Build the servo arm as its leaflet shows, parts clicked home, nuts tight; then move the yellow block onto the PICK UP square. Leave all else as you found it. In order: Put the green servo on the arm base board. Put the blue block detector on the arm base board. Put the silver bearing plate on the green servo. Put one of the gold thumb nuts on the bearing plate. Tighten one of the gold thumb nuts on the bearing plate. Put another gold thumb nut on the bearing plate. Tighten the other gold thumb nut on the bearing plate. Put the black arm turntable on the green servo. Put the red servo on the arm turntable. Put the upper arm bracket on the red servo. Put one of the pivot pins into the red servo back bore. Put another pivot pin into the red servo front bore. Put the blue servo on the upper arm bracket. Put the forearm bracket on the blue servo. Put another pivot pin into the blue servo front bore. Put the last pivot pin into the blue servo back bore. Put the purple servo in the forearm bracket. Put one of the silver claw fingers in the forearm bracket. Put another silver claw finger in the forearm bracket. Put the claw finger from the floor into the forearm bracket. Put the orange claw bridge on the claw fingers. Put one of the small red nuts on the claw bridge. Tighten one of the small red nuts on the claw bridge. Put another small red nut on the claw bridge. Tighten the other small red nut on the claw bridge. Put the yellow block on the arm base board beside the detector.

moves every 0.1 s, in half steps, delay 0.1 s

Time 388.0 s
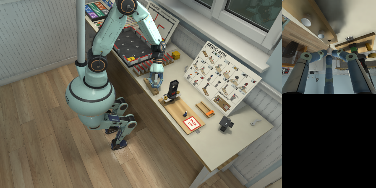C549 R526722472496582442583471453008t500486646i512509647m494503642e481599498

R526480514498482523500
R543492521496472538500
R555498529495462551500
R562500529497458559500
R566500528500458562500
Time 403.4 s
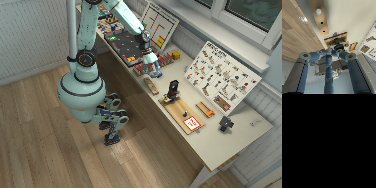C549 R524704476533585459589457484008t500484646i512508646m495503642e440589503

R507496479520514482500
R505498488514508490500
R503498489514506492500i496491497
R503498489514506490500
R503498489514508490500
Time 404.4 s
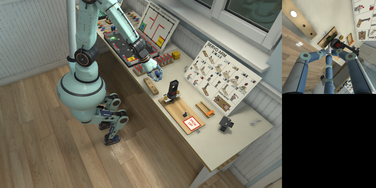C549 R528702466551584482566448446008t500484646i513508647m495503642e438589502

R508496483520510488500
R508496483520510488500
R505496482522510488500
R508496475531514485500
R514496459548522479500
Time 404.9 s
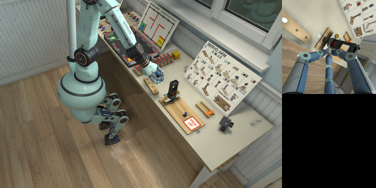C549 R529702461558581492555454431008t500484646i513508647m495503642e441589500

R517494448562528475500
R516492444568526475500
R513500449563522481500
R511512458554518485500
R511534470541512489500
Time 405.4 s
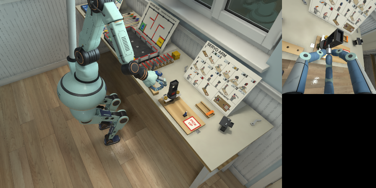C549 R533700450573566516531489406008t500484646i513508647m495503642e454594484

R507560481525506493500
R504570491514504496500
R501566498
R502550501
R507526504
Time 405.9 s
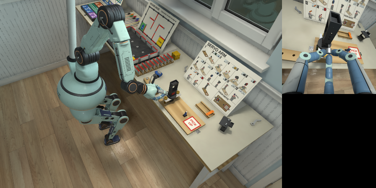C549 R536714445579555527523515404008t500484646i513508647m495503642e466605467

R510508508
R510502508
R508500506
R505500503
hold
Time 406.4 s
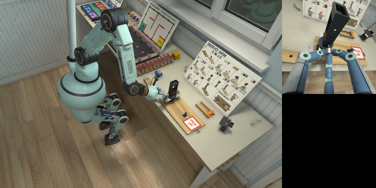C549 R538718446579555527523514404008t500484646i513508647m495503642e469607467

hold
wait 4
R502500501502496506500
R505502503501494510500
hold
R502500501
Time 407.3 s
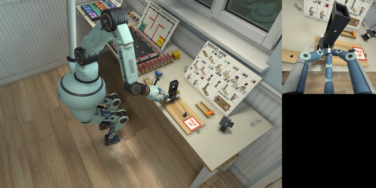C549 R538718446577557529524516404008t500484646i513508647m495503642e469607467

R505498503
R507498504
R505500505
hold
hold
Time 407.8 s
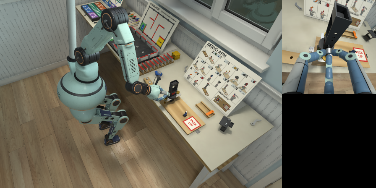C549 R540718447575559529525516404008t500484646i513508647m495503642e469607468

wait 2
R502500499t499510495i490489493m504498498
R504500501t499513494i487487491m508496496
R505500503t499513494m507496496
R505500503t499513494i487486491
Rt499509496i492489494m500499500
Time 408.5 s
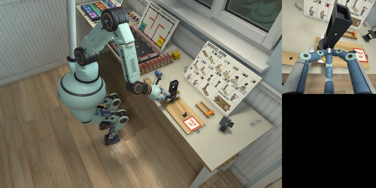C549 R541718448575559529525516404006t500485646i512508646m498501641e469607468

R502500501i491488493m501499499
Rt499511495i489487492m503498498
Rt499512494i488486491m505497497
R502500501t499513494i487486491
R505500503
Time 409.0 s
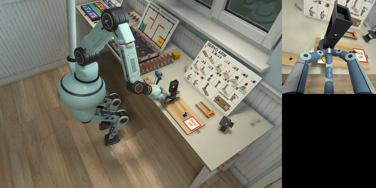C549 R541718448575559529525516404006t500485646i512508646m498501641e469607468

R507500504
R510500506
R512500507
R512498507
R512498507
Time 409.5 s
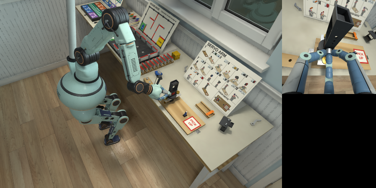C549 R542718449575559529525516404005t500485646i512508646m498501641e470607469

R510500506i488485490m505496496
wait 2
Rt500509496i491488494m504497498
R504500501t500503498i497496498m501499499
R500500500t500499500i501501500m499501500
R500500500t500497500i503502500m497502500
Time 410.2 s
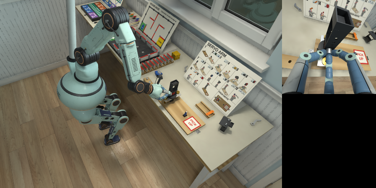C549 R543718449575559529525516404005t500485646i512508646m498501641e470607469

Rt500495500i504502500m495503501
R499500498
R497500497
Ri502501500m495503502
Ri502500500m492504503
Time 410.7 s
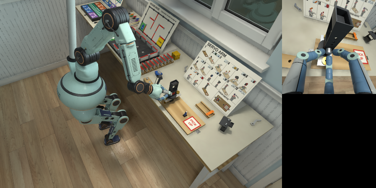C549 R542718449576559529525516404016t500479646i516511647m493504642e470607469

Rm491505504
Rm493504503
Rm495503502
hold
hold
